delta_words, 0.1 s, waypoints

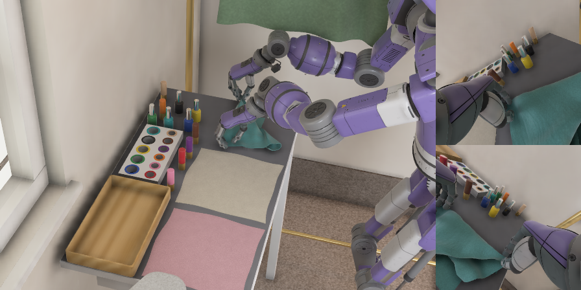R 123 1242 1781, 0 100 0, -100 0 8, 0, tips 16 34 124, 20 49 125, 4 47 125, -13 47 121. L 94 1266 1582, -2 100 0, 100 2 1, 12, tips 16 -40 121, 21 -70 125, 4 -64 124, -12 -65 122. Base. Camera 1281, 3 63 78, 100 -4 0

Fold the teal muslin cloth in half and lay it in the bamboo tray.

R up 1 near 1t501510497i500493497m500496498r500501500 L right 0 open 4t499506503i500499500m500506501r500508500 B500500500
